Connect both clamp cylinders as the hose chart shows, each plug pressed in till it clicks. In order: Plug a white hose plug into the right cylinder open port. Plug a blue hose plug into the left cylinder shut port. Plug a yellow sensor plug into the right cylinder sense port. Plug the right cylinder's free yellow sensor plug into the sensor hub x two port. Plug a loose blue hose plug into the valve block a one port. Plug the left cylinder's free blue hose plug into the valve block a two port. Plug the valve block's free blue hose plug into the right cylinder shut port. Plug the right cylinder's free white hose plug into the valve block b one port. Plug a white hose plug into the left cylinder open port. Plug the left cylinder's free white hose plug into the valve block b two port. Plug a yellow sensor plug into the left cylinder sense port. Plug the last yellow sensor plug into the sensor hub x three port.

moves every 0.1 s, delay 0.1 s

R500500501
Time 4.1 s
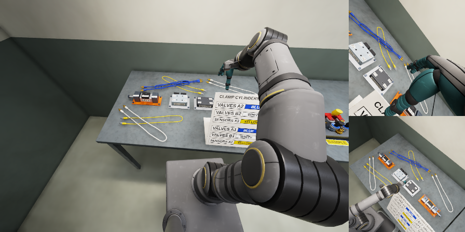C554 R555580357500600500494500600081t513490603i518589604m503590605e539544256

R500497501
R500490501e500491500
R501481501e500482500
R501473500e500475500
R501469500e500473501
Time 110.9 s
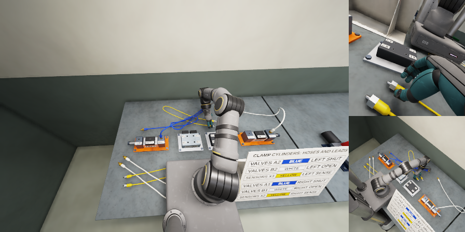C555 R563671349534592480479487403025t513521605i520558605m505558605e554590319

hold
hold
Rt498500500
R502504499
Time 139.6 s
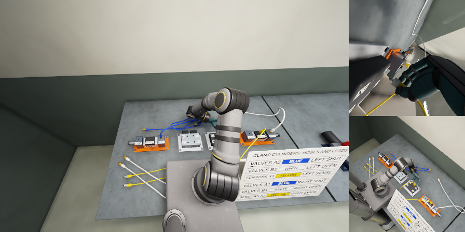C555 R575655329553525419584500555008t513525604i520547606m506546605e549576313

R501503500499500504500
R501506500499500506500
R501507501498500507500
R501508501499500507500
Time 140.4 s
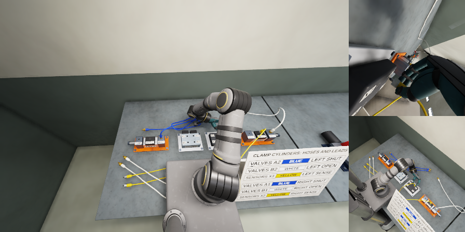C555 R575658330551528419583508555008t513525605i520547605m506546605e550576312

R501505500
R500505500t501518494
R500505500t502520493i498490496m498491495
R500505499t503522492m498490494
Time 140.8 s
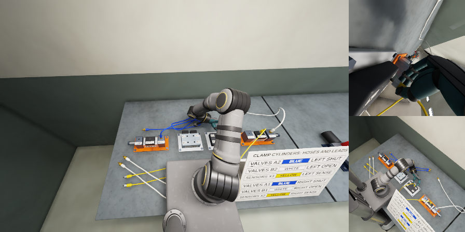C555 R575660330551529419583508555008t513525604i520547605m506546605e551577313

Rt504523491i498489495m498489494
hold
hold
hold
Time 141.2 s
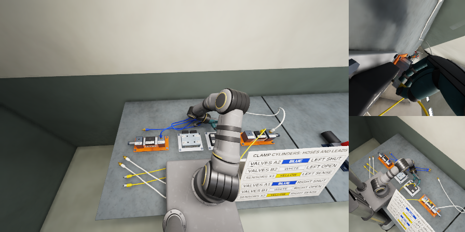C555 R575661330551529419583508555007t512526604i520546605m502545605e551578314

R501503499
R501504499
R501505499
R501506499
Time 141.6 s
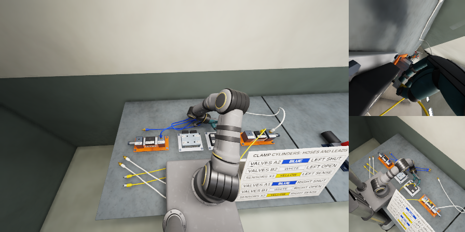C555 R575661330551529419583508555007t511525604i520546605m502545605e551578314

R502507498
R502507498
R501507498
R501506498t508523491m503489493
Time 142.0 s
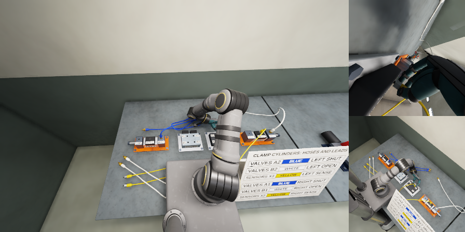C555 R575663330551529419583508555007t510525604i520545605m502545605e551579314

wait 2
Rt508524491m498492496
R501503498
R501501498
R501499498t509524491m498491496
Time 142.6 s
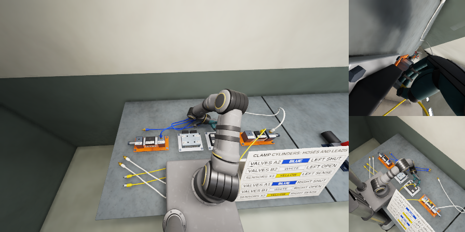C555 R575663330551528419583508555007t510525604i520545604m507545604e551580315

R501497498
R501496498
R501496498
hold
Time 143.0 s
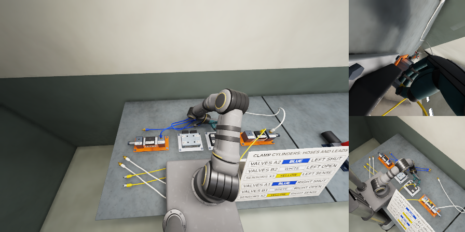C555 R575662330551529419583508555007t513525604i520545605m507545604e551579314

Ri497489495
Rt503521492
hold
hold
R501499499t501510497i499495498m499495498
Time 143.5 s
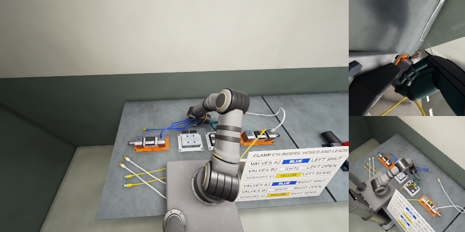C555 R575662330550529419583508555006t516527604i519546605m507545605e551578314

R501499500t500501500i501500500m500500501
Rt500499500i500501500m500501500
R501500500t500499500i500502500m500502500
R500500500t500498500i500502500m500502499
R499500502t500498500i500503500m500503500
R497499505t499492500i500509500m500511500
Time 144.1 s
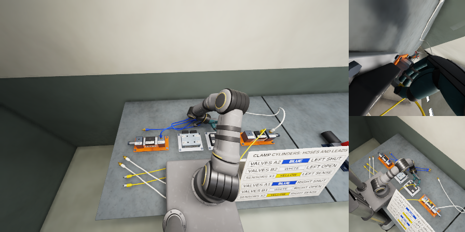C555 R575662330550529419583508555010t516525605i520548605m507547605e550578314

R495497509t498494500i500509500m499510500
R491492515t498497500
R488486520t498501500
R487478521
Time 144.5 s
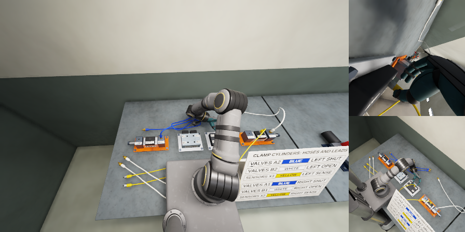C555 R573660333551529419583508555026t514519605i520557605m506558605e550579314

R489472518
R492472512
R496476507
R498485504
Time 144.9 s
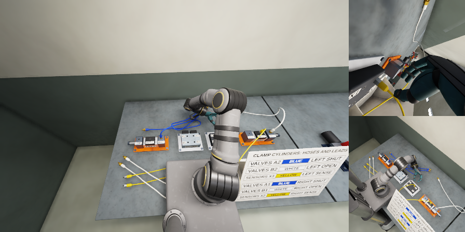C555 R569652338550529419583508555025t513520605i520558605m506558605e547577313

hold
R500497501
hold
hold
hold
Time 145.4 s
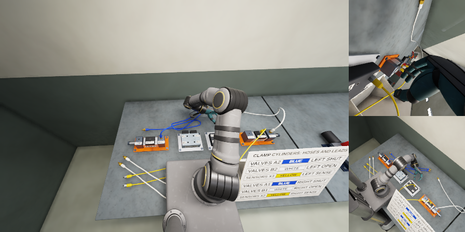C555 R569649339551529419583508555025t513520605i520558605m506558605e547575312

R505502505506498498500t499501500
R511504510514496495500
R518505518524493493500
R522505524532491492500
R524503528537488492500
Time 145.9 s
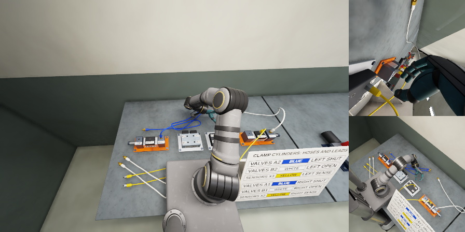C555 R572650342555536424582497558024t513521605i520558605m506558605e547575312

R524501531539487494500
R522499532539486497500
R520497533539486500500
R518496532539486504500
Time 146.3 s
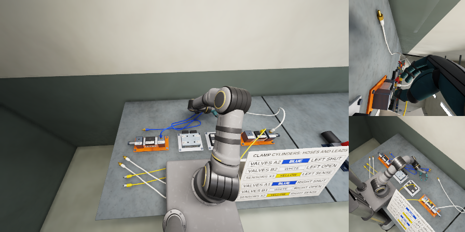C555 R579652351565555448574470561024t512521605i520558605m506558605e547572310

R515495531539486508500
R512495528538486512500
R509495525536487516500
R506496520534489521500
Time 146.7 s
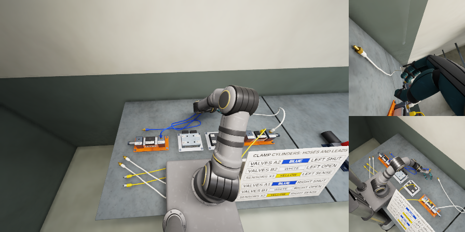C555 R585651364566574492567446551024t512521605i520558605m506558605e549567305

R503498514531491525500
R502500506528494529500
R500502499524498532500
R500504493519501530500
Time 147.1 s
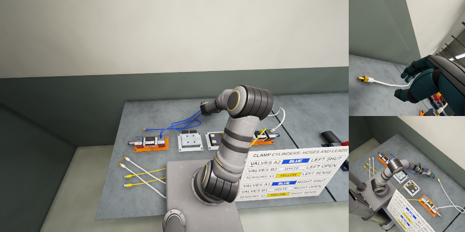C555 R586651371545585528575448539024t512521605i520558605m506558605e552562298

R499504491513503526500
R500503492508503517500
hold
hold
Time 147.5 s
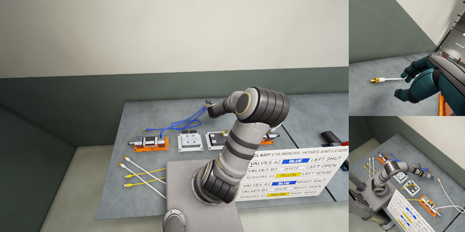C555 R585652369519588543589466530024t512521605i520558605m506558605e554558292

R500500500500500501500
hold
hold
R500500502
R498500506502499503500
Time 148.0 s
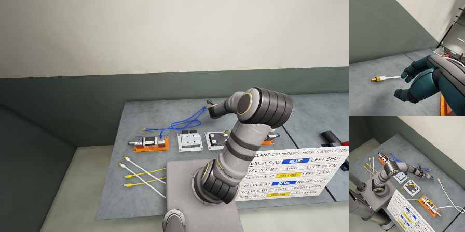C555 R584652369517588544590469529024t512521605i520558605m506558605e554558291

R493500514505498507500
R487501525509496513500e500504505
R479501535512495519500e499506509
R471501544514494525500e498507512
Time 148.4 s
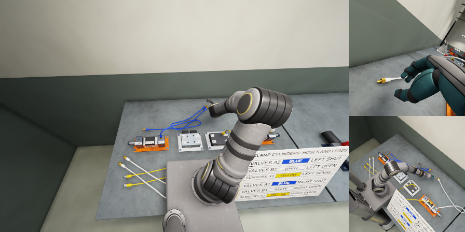C555 R582652372510587548592473529024t512521605i520558605m506558605e554558292

R464501549513493531500e497509515
R458501552511493536500e495510517
R454502550507493539500e493512519
R451504544501495541500e492514521
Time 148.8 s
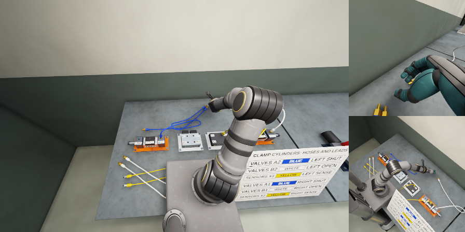C555 R573653386485579559594493533024t512521605i520558605m506558605e553561296

R451506536494497541500e490515522
R453509526485500539500e488517522
R459512516477505534500e485518522
R470516505470511526500e483519522
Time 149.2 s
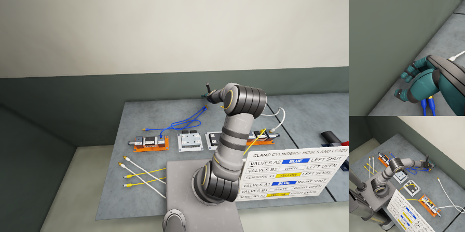C555 R556654400449563558586535537024t512521605i520558605m506558605e550566303

R482516496465517517500e481520521
R493513489463523508500e479520519
R503508484463528498500e477520518
R512501481466532489500e476519516
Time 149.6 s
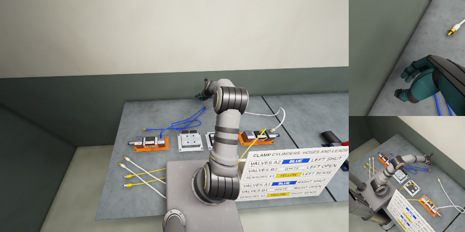C555 R545659401437565544573568505024t512521605i520558605m506558605e544572310

R518493481471534481500e477519514
R521485482477534476500e478518511
R520478483483533474500e480516509
R518475485489530473500e481514507
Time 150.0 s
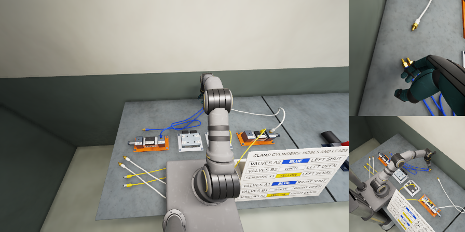C555 R550660395459584536575554462024t512521605i520558605m506558605e537578315

R515474488493526475500e484512506
R511477491496521479500e487511505
R507482494498515485500
R504489496499509491500
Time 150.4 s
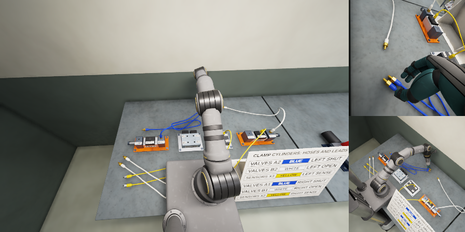C555 R557651390500595532568524430024t512521605i520558605m506558605e532581316

hold
hold
hold
hold
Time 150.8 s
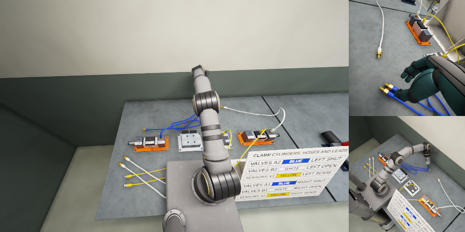C555 R559648389510595531563518425024t512521605i520558605m506558605e530583317

R496509498500500497500
R491521496499500494500
R484536493499500491500
R480545492499500489500
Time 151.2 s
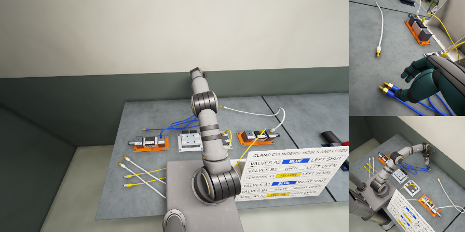C555 R557652389514594530564515425024t512521605i520558605m506558605e529584317

R482547492499500490500
R486543494499500492500
R494534495
R500525496
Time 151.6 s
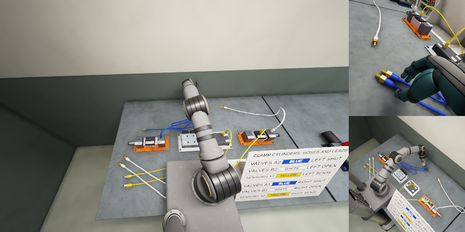C555 R552667386524593529565507424024t512521605i520558605m506558605e523591319

R507515497
R511508499
R515503504
R516501509
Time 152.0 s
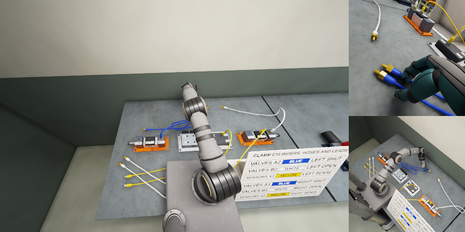C555 R554672386525593529565506424024t512521605i520558605m506558605e522594320

R516501513
R514501514m499500501
R510503511
R506505507
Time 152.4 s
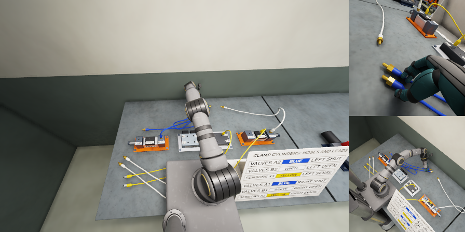C555 R558672389525593528565506424024t512521605i520558605m505557605e525598322

Rm500501501
hold
hold
hold
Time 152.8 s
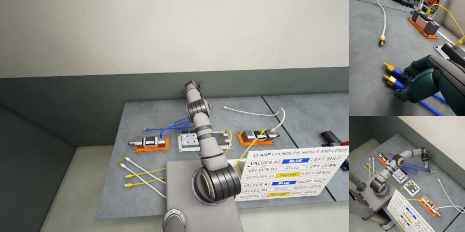C555 R559672391525593528565506424023t512521605i520557605m505557605e526600323

Ri500500501m501502502
hold
hold
Rm500503502
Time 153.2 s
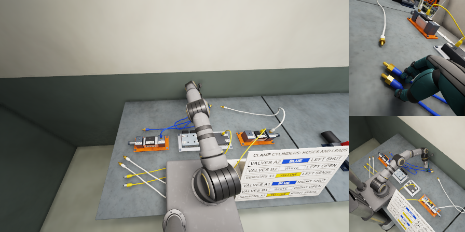C555 R559672391525593528565506424023t512521605i520557606m505556605e526600323

hold
hold
Rm500504502
hold
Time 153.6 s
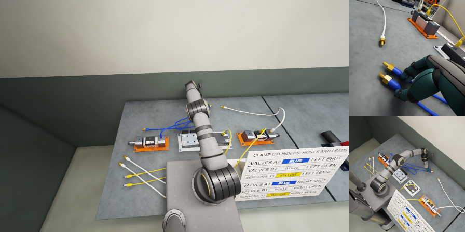C555 R559672391525593528565506424023t512521605i520557606m505556605e526600323

hold
hold
hold
Rm500505502
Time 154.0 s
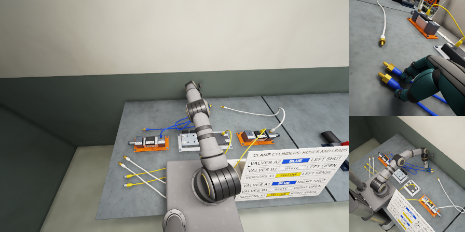C555 R559672391525593528565506424023t512521605i520557606m505556605e526600323

hold
hold
Rm500505501
hold
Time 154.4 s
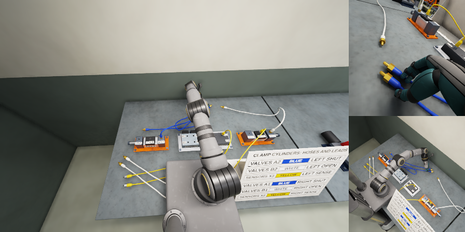C555 R559672391525593528565506424023t512521605i520557606m505557605e526600323

hold
Rm500505502
R501504501t500502500i500497500m500504502
R501502501m500502501
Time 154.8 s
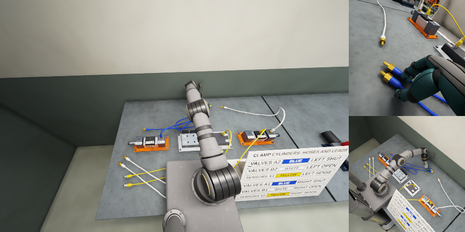C555 R559672391525593528565506424023t512521605i520557606m505557605e526600323

R500499500t501508498i500494498m500498499
R500498500t500501500i500499500m500501501
R501498501t500501500i500498500m500501501
R503499502t500507498i500496499m500497499
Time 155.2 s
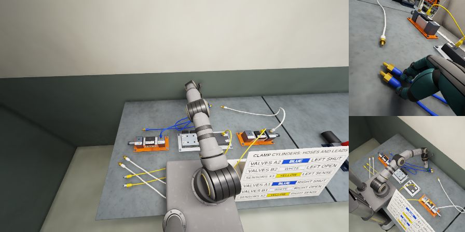C555 R559672390525593528565506424017t513525604i520553605m505557605e526600322

R506500504t500499500i500501500m500500501
R508501505m500498500
R508501505m500498501
R506502504t500498501i500501500m500498500
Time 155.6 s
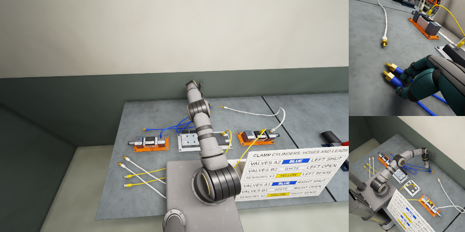C555 R560672392525593529565506424017t513525604i520554605m505556605e527601323

R504504502
R502505501
hold
hold
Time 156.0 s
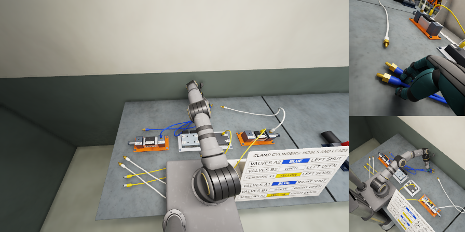C555 R562673392525593529565506424017t513524605i520554605m505554605e528603323

hold
R501500500500498500500t500499500i500502500m500502501
R501498499500496500500t500494500i500507500m500508501
R503498498500493500500m500509501
R504498497500491500500m500509501
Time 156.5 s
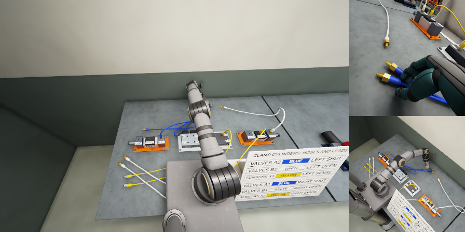C555 R562673392524593529566506425020t513523605i520556605m505555605e528602323

R505499496501490500500m500506500
R505499496500490500500
R504500497500492500500
R503500500
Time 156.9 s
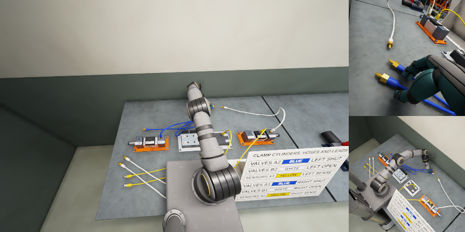C555 R563672391522593531573506432031t513519605i520561605m506563605e526596321

R502500504m499500500
R502500507
R503500509m500498500
R505501510
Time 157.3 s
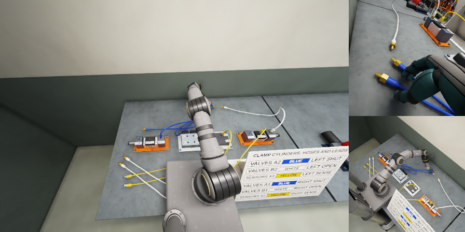C555 R563672392520593532576506436031t513518605i520561605m505564605e526595321

R505503508m500497500
R503504505
Rm500498501
hold
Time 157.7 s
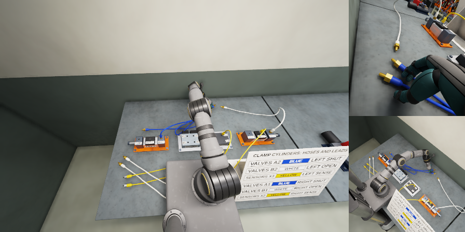C555 R565673394520593532576506436030t513518605i520561605m505561605e528599323

hold
hold
hold
hold
